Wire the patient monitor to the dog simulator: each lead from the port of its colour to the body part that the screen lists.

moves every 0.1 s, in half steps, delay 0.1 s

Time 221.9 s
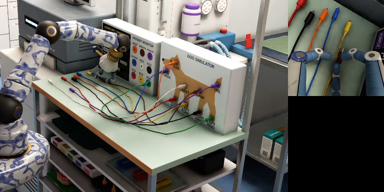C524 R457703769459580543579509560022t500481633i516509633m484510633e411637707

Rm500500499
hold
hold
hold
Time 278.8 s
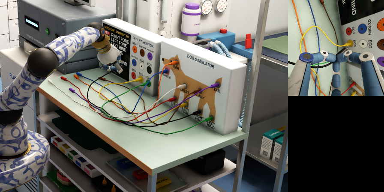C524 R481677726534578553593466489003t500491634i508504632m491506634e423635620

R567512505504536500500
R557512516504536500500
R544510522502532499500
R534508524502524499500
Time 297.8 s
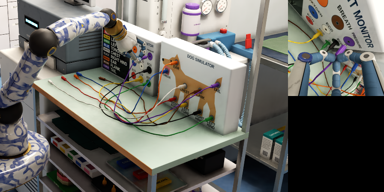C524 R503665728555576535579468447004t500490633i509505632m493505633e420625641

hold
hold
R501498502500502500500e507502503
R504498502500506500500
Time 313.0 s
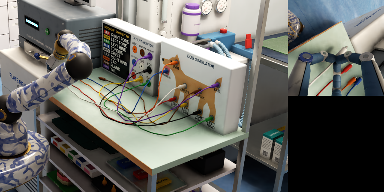C524 R405701753467586538538475589001t500492632i506504628m493507632e449649651

R508462497502526499500t500503498i502501502m503495497e474472474
R515454493504532500500t500503499i502501502m503496498
R526448489504536500500
R542448483504536500500t500502499i502501502m502496498
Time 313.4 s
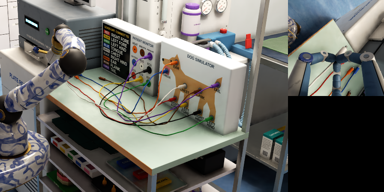C524 R407693752475586545553473580003t500491633i508505629m492507633e443643645

R557452481504536500500
R567460475504536500500
R570468473504536500500e472494451
R575474472503536498500m502497498e472496456
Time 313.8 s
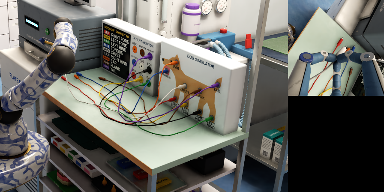C524 R417684748488584552571471564003t500491633i509505631m492507634e435638633

R576480471503536498500i502501501e470494460
R576486471506536499500e471494464
R579490472506536499500
R579492472503536498500
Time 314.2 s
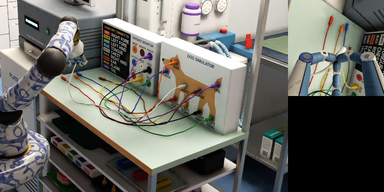C524 R436678741505582557587468538004t500491633i509506631m492507634e429637624

R578494475503536498500t500502499
R578496477503536498500
R581498478503538498500
R581500482504538500500
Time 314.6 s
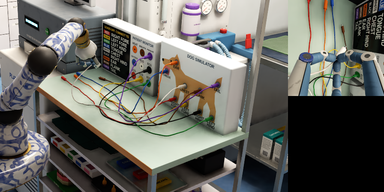C524 R455677735522580556594467511004t500491633i510506631m492507634e422634621

R582504489504536500500
R584506495503536498500e485476533
R581508501505538497500e488474545
R577510511505538497500
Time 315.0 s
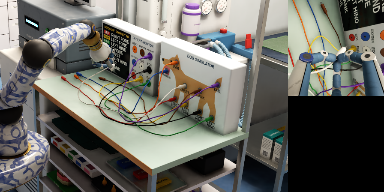C524 R473677732537578550593467484004t500491634i510506631m492507634e418630626

R569512520503536498500
R556512526503534498500
R545510526503530498500
R533506522503520498500
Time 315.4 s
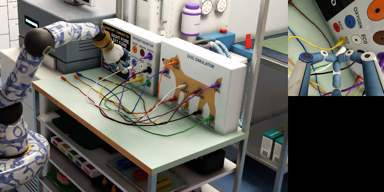C524 R489680735550577541585467458004t500491634i510506631m492507634e417624640

R522506519502510499500
R513504513
hold
R500500500501500497500
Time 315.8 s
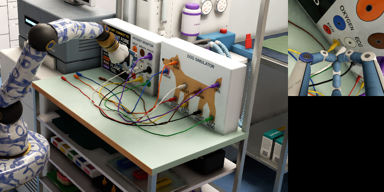C524 R495681739554576537580468449005t500491634i510506631m492507634e418623648

hold
hold
R501496502
R503492505500498500500
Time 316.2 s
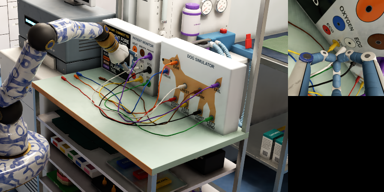C524 R495681739555575537580467449005t500491634i510506631m492507634e418623648

R504492507
R506494506500498500500
R506496506
R508498505
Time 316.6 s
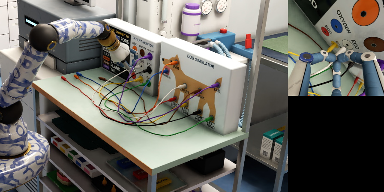C524 R496680740554575537580467450005t500491634i510506631m492507634e419623648

R506500506
R503500505
R507500503
hold
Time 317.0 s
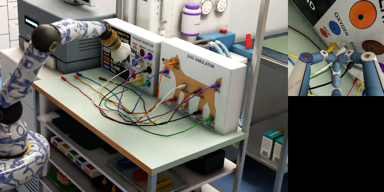C524 R497679741554575537580467451005t500491634i510506631m492506634e421624649

R507502503
R505504504
R504500507
R504496507
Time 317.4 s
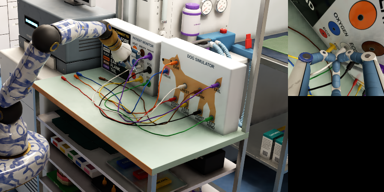C524 R498680742554575537580467451006t500490634i510506631m491506634e421624649

Re512506497
R508500502
hold
hold
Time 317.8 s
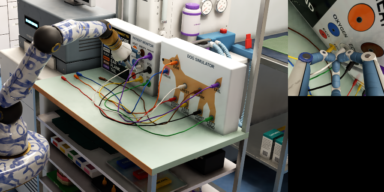C524 R498679742554575537580467450006t500490634i510506631m490506634e423625649

R503500501m503498498
R500500500t500502499i500500501m502499499
R500500500502500499500t500499499m500500499
R500502500504498495500t500497499m499500499
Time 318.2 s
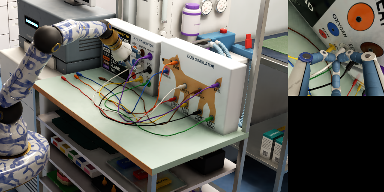C524 R498679742554575537580467451006t500490634i511506632m490506634e422625649

R500502500509496487500
R499504498513496483500t500498499m499500499
R498504497514496482500
R499506498513496483500
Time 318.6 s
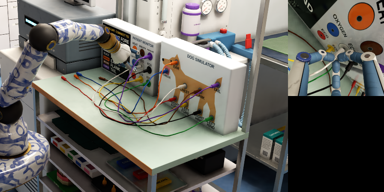C524 R498680742559568543578463450008t500488633i511506632m490506633e418622648

R499506498510498486500
R499502498507498493500
R499500498
R500500500502500499500
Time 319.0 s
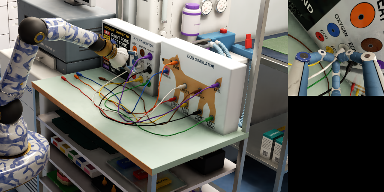C524 R498680742565558549576459449009t500487632i511506632m489506632e409619651

hold
R500500500t500502500i498499500m502499500
Rt500505500i496498500m504498500
hold
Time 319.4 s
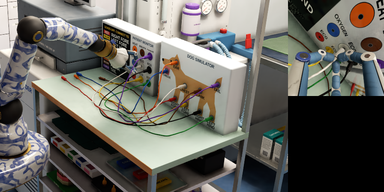C524 R498680742565557550575459448008t500488632i510506632m490506632e408618652

Rt500500501i499500500m501500500
Rt500503497i495497496m506497495
Rt500507494i490494492m510494491
Rt500510492i487492489m514492488
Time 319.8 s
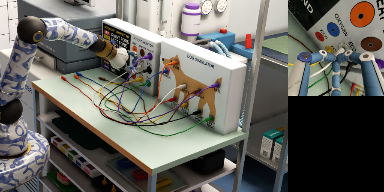C524 R498680742565557550575459449005t500489633i508505632m491505633e408618651

Ri489493491
Rt500509494i493496495m512493491
Rt500507495i495497496m510494492
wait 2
R500496500
R503494501
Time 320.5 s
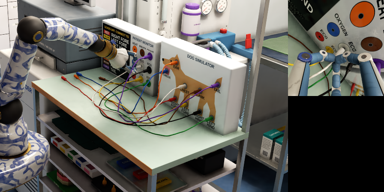C524 R498680742565557550575459448001t500490633i505503629m491506633e408618651

R503494501
R506496501t500508494i493496495m512493491
R507498503t500509494i492495494m513492490
R508500505t500510493i491495493m514491489
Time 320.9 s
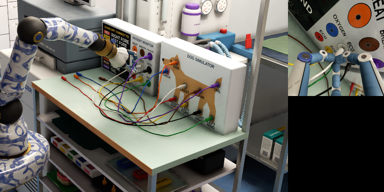C524 R498679742565558550575459449001t500490632i504503629m491506633e409618651

R510500508
R510500508
R513502509
R513502509
